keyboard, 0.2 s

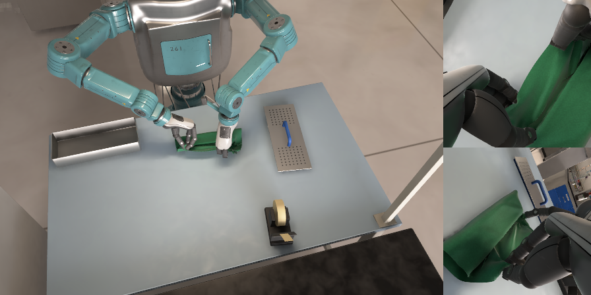R -129 1052 747, 9 94 -32, 97 -1 25, 0, tips 14 37 125, 20 49 125, 5 47 125. L 0 1069 764, 5 91 41, 12 -41 90, 31, tips 15 -24 125, 21 -71 125, 4 -70 125. Base. Camera 1935, -1 82 57, 100 1 0

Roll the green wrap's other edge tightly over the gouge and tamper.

L> r1 s2 k1 x8 thumb 0 -3 0 index 0 4 0 middle 0 4 0
